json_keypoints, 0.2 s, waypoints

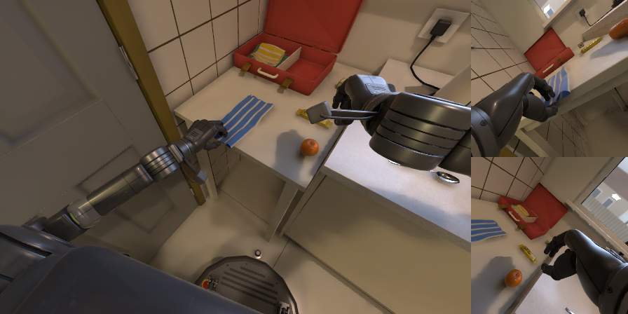R 485 -81 1023, 42 5 -91, 90 10 42, 20, tips 15 29 124, 23 64 125, 6 65 125, -10 40 66, -21 39 60. L 472 216 844, 58 -17 -79, -76 23 -61, 18, tips 15 -30 125, 24 -64 125, 6 -64 125, -10 -40 66, -22 -39 60. Base. Head 19 50. Camera 105 25 1321, 54 20 -82, 32 -95 -3
{"right": {"points": [434.3, -87.0, 1131.3, 466.8, -83.0, 1014.1, 503.1, -79.1, 1031.2], "thumb": [15.0, 29.0, 124.2], "index": [23.4, 64.1, 125.1], "middle": [6.4, 64.6, 125.0], "ring": [-9.8, 40.2, 65.9], "little": [-21.0, 39.5, 59.6]}, "left": {"points": [401.8, 236.9, 939.2, 457.0, 220.5, 832.2, 486.2, 211.5, 855.5], "thumb": [15.3, -30.1, 124.8], "index": [23.5, -63.6, 125.3], "middle": [6.1, -63.6, 125.4], "ring": [-10.1, -40.1, 65.9], "little": [-21.5, -39.1, 59.6]}, "base": [0.0, 0.0, 0.000], "head": [0.327, 0.878]}

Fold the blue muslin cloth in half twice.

{"right": {"points": [434.8, -87.0, 1131.2, 467.2, -82.9, 1014.0, 503.5, -79.0, 1031.1], "thumb": [15.0, 29.1, 123.9], "index": [23.4, 64.1, 125.2], "middle": [6.4, 64.5, 125.2], "ring": [-9.9, 40.4, 65.8], "little": [-20.7, 39.5, 59.7]}, "left": {"points": [403.7, 236.7, 942.2, 463.0, 219.0, 838.5, 483.4, 212.7, 854.7], "thumb": [15.3, -37.1, 124.8], "index": [23.5, -58.6, 125.3], "middle": [6.0, -58.4, 125.5], "ring": [-10.2, -39.9, 66.5], "little": [-21.3, -39.1, 59.7]}, "head": [0.327, 0.876]}
